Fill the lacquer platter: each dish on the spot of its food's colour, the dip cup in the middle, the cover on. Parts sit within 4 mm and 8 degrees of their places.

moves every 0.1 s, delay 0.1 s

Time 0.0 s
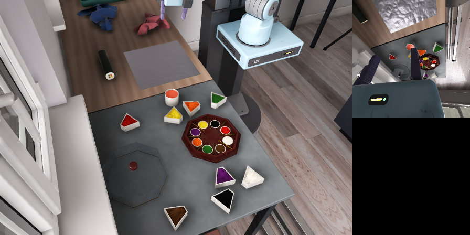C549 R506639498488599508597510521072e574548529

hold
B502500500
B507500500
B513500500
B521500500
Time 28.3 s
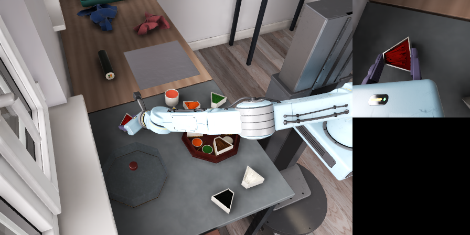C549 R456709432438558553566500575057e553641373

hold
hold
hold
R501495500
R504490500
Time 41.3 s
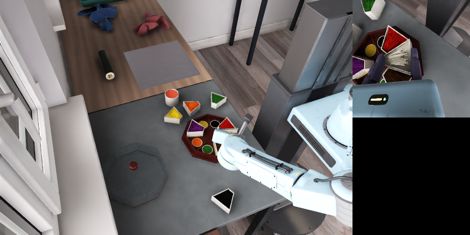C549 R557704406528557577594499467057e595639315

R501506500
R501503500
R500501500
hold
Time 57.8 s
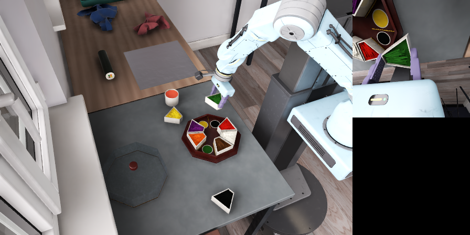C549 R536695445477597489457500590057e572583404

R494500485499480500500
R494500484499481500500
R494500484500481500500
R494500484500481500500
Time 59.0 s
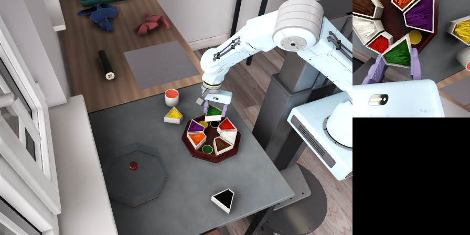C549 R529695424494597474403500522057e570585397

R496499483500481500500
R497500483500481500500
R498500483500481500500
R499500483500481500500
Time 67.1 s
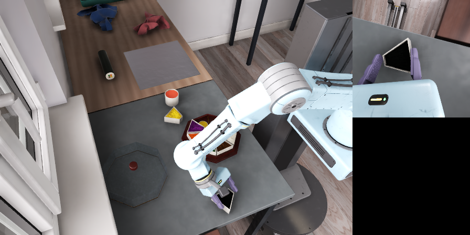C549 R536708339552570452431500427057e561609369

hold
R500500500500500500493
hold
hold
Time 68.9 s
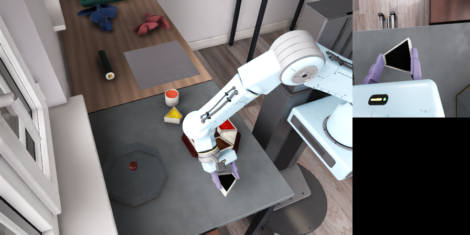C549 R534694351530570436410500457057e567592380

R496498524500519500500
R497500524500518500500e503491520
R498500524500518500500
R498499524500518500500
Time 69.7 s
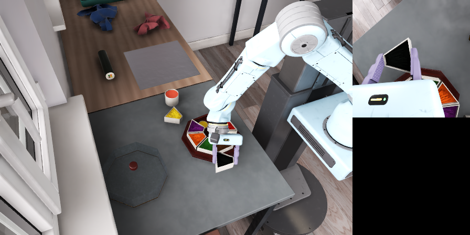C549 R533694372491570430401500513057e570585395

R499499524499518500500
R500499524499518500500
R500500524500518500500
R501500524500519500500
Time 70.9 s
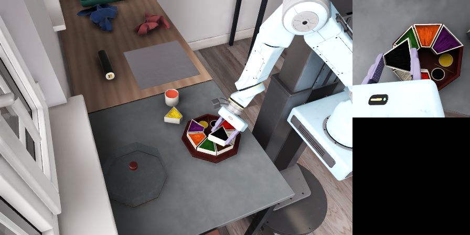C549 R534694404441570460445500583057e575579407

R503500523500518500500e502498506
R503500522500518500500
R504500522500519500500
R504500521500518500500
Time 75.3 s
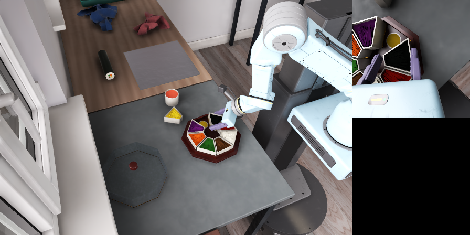C549 R539705432432570523533501594066e567589404

R498480501500498499500
R493480501500493498500e519477509
R487483502499488497500e518481517
R482490504499484497500
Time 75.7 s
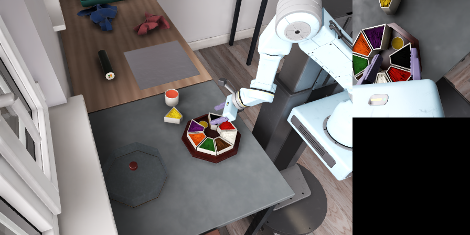C549 R537697433432571518526501597066e574580408

R478496504499482496500
R475499505500481496500
R475500504500481496500
R475501503500481496500
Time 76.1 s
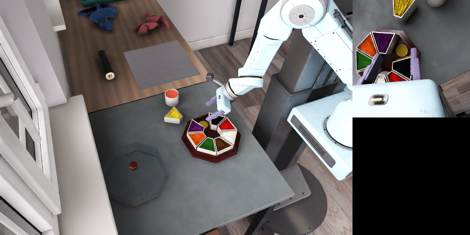C549 R527695435434575499499501600066e576579416

R475500504500481496500e502505526
R476500503501481496500e500507522
R477500503501481496500e494510510
R476501501501481496500e490513504
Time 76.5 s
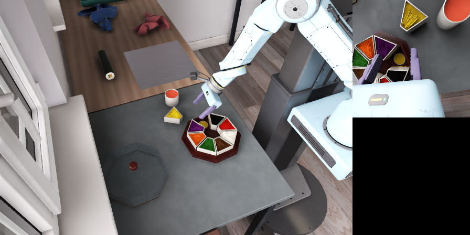C549 R516695437441579481471501596066e575583425

R476501501502481496500
R477501502502481496500
R476501501502480496500
R477503501503481497500
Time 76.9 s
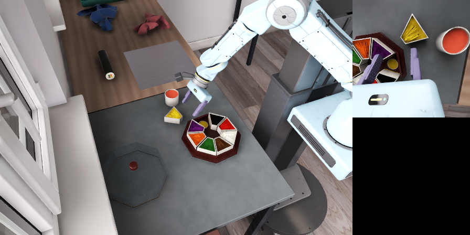C549 R505695438453582468445501583066e570590425

R477505501503481497500
R479506500503481497500
R482507499503482498500
R488507499502488499500
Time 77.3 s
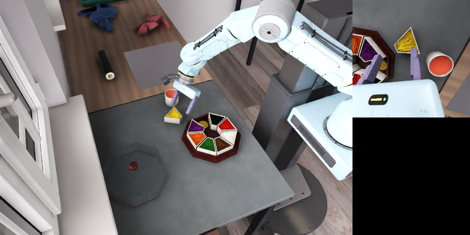C549 R496697438467586460423500564066e563601425

R494507500501493499500
R497505500501496499500
hold
R500501500
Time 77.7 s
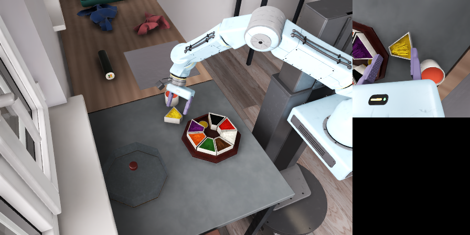C549 R493700438473587459417501555066e561605425

hold
hold
hold
R499502499
R497506497499501501500
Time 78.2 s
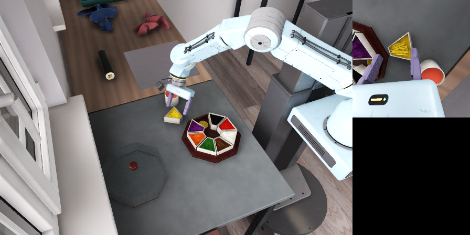C549 R493700438473587459417500556066e561605425

R496511496
R497514497500501501500
R498514498
R500512499
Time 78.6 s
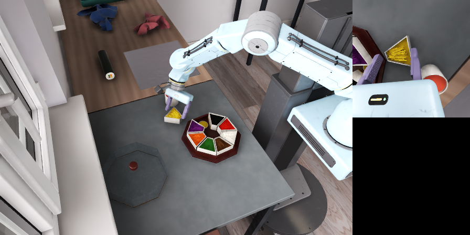C549 R492706436471586458418500557066e560609425

R501509500
R502505499
R502502499
hold
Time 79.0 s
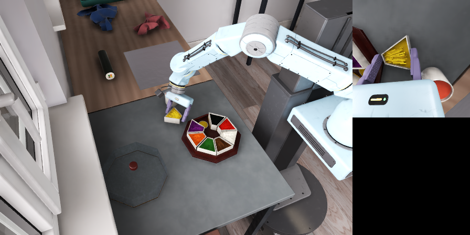C549 R492708436471586459418500557066e559610425

hold
R500500500500500500488
hold
hold
hold
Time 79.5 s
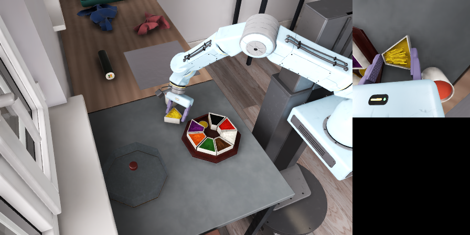C549 R492708436471586459418500557057e559610425

R500500500500500500493
hold
hold
hold
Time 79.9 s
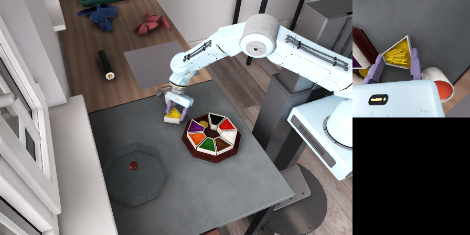C549 R492708436471586459418500557057e559610425

R500495500
R501490500
R505482499500503500500
R510476498500506500500
R522474496500511500500
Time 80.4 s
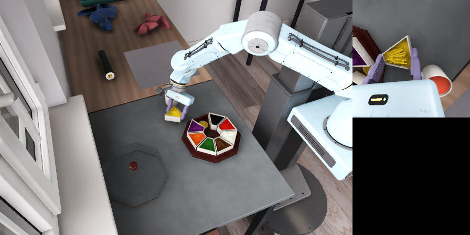C549 R494703436470586459419500559057e562603423

R533478494500516500500
R542484492500518500500e526457493
R546492491499519500500
R542499492499518500500
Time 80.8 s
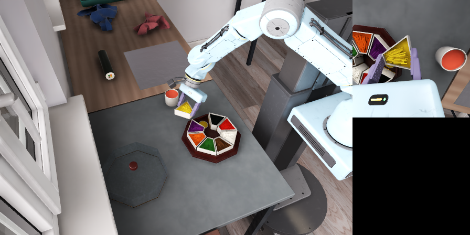C549 R509694433461586468436499577057e572585420

R535503492500516499500
R525505494500512499500
R515504498500507500500
R507504500
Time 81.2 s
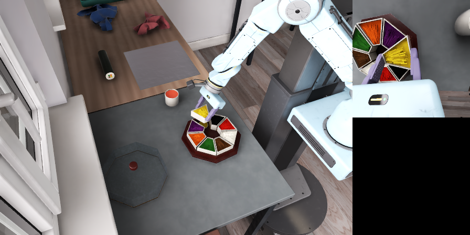C549 R523696430455586477454500589057e577580420

R501502500500501500500
hold
hold
hold
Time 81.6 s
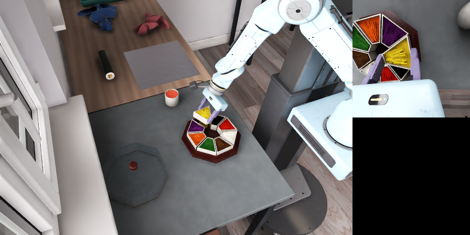C549 R523696430455586478455500590057e577580420

R500502499500501500500
R499505498500502500500
R499509498
R499513500
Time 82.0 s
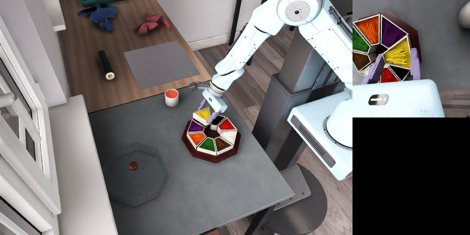C549 R523699429455587479457499590057e575581419

R500514500
R500514500
R500512500
R500509501
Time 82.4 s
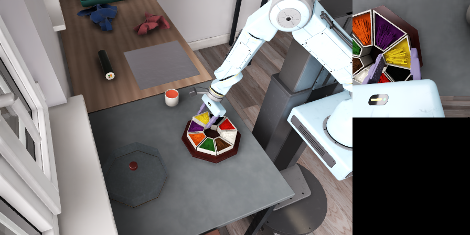C549 R523705429455587479457500590057e571586420

R500505501
R499502500
hold
R500501500
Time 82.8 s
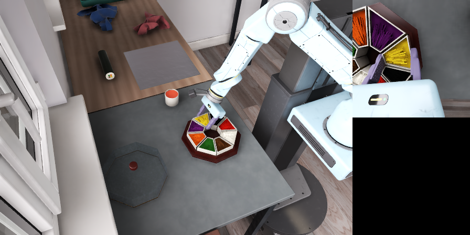C549 R523706430455587479457500590057e571587420

hold
hold
R500501500500500500510
R500500500
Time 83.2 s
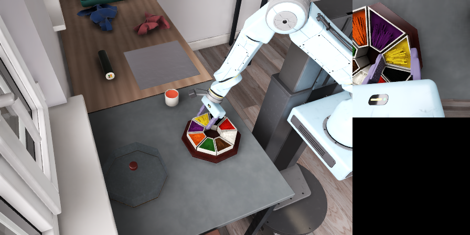C549 R523706429455587478457500590057e571587420

hold
hold
hold
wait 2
R499495501
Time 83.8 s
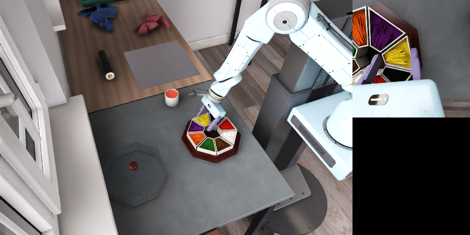C549 R523706429455586479457500590067e571587420

R498489502e507492504
R499482503500501501500
R498478504499502501500
R494477509498505504500
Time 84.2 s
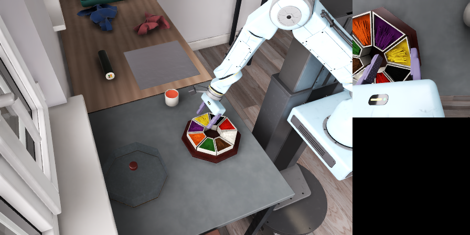C549 R523700430454586479458500591067e575582421

R488479517497509507500
R482485525497512509500
R476491531497513510500e496508506
R474496535497513511500e490514505
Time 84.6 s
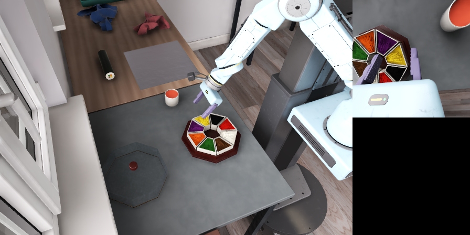C549 R516692439442580483472500596067e577581424

R473498536498513511500e486517502
R473499537499514511500e486519504
R473501534499514512500
R477503531499514512500
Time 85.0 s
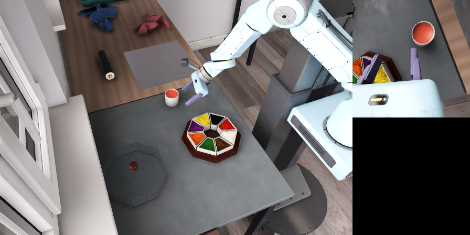C549 R504692455427569494492500600067e571589427

R481505527500513511500
R488505518501509508500
R494504510501505505500
R497503504
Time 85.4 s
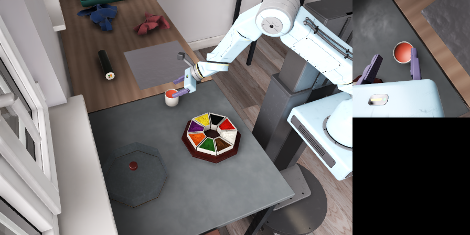C549 R498694465419558507509500600067e567596428

R499503500500501500500
hold
hold
R500500500
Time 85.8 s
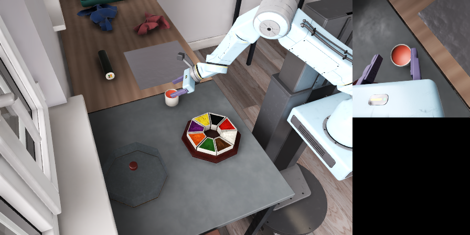C549 R497694466418557508510500599067e567596428

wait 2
R497503500
R495506501
R495511501
R495514501
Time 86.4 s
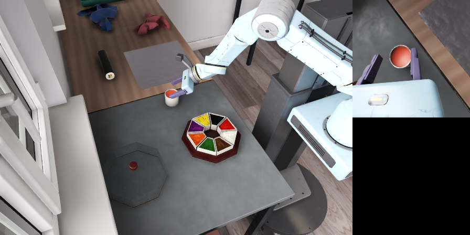C549 R495697466418557508510500599067e566599428

R497516500
R499513500
R500509499
R500505497
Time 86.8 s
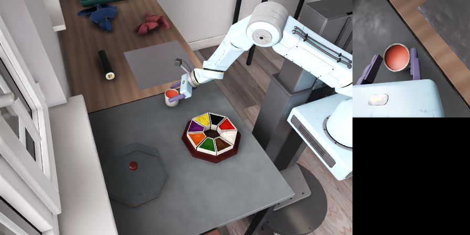C549 R495703466418557508510500599067e563604429

hold
hold
hold
R500500500500500500488
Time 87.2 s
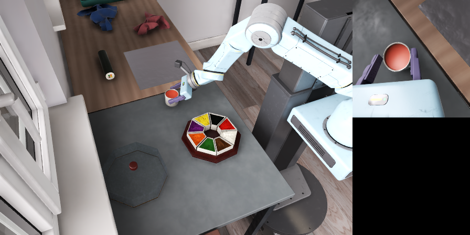C549 R495703465418557508510500599067e563604428

hold
hold
R500500500500500500494
hold
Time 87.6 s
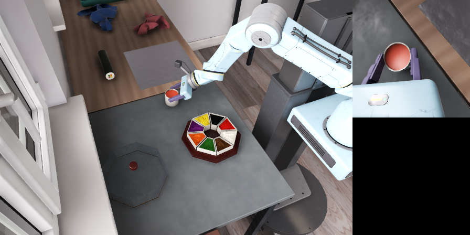C549 R495703465418557508510500599057e563604428

hold
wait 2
R500495499
R502490497500499500500e505490501
R507482490500497500500e509481499
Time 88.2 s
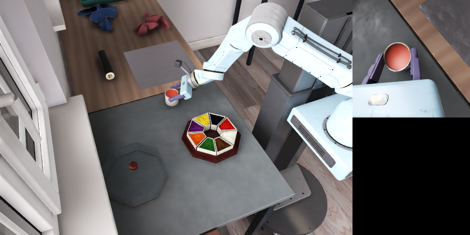C549 R495701465418557508510500600057e564602428

R514477483500495500500e512475494
R521475472500493500500e515470489
R526477465500493500500e516470486
R528484461500493500500e514474485
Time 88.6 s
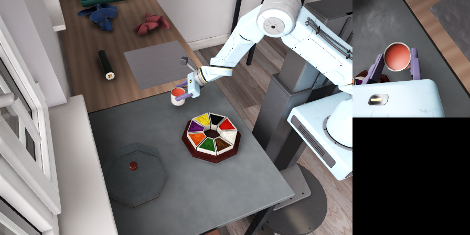C549 R504691453418557501501500600057e570590424

R529490459500492500500e511480486
R530496460500492500500e508485487
R531499459500492500500e506489487
R530501459499493500500e505492488
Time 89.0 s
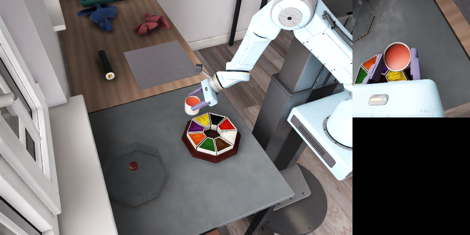C549 R517688436418557491489499599057e574582418

R529503460499493500500e503494488
R526504464500493500500e500498490
R522505470500493500500e498500493
R515505480500495500500e497502496
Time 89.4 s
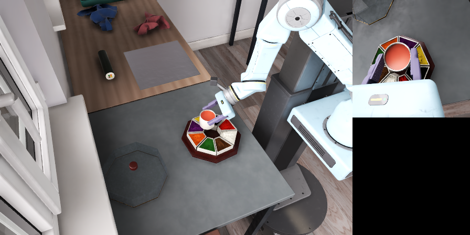C549 R528690420420557482478500598057e574581413

R508505489500497500500
R503504495
hold
R500501500
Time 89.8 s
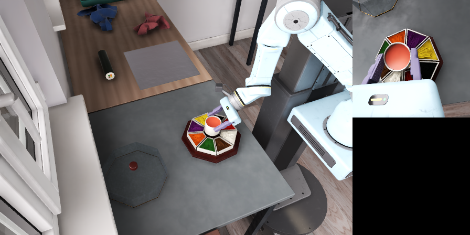C549 R530691417420557480476500597057e573582413

hold
R500500500
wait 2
R501502500
R502504500
R502509500
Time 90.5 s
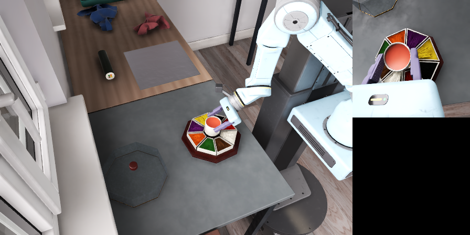C549 R530692417420557480476500597057e572583413

R501512500
R500513500
R500514500
R500511500
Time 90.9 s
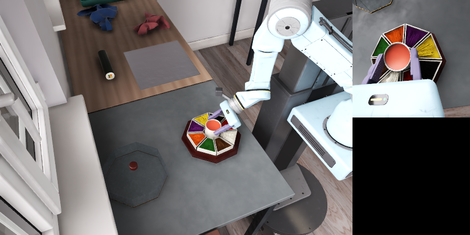C549 R531697417420557480476500597057e568589414

R500509500
R500505500
R500503500
hold
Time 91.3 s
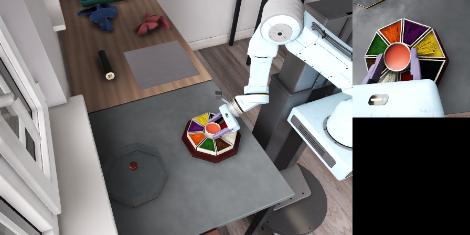C549 R531701417420557480476500597057e566591414

hold
R500500500500499500510
R500500500500499500509
hold
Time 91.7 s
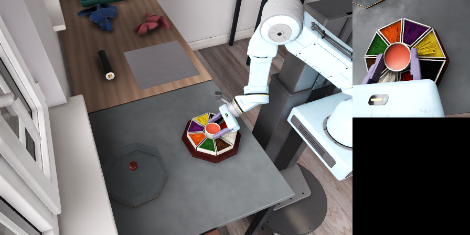C549 R531701417420557480475500597064e566592415

hold
hold
hold
R500494501
R500488502e509487501
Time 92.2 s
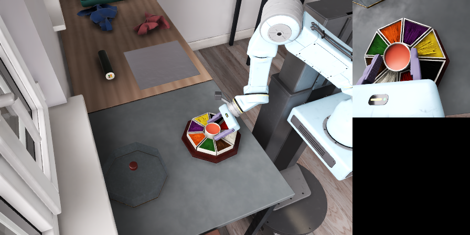C549 R531700417420557480475500597066e567591414

R499481501e514481499
R497476499500501500500e517477494
R490474493
R482475488500501500478
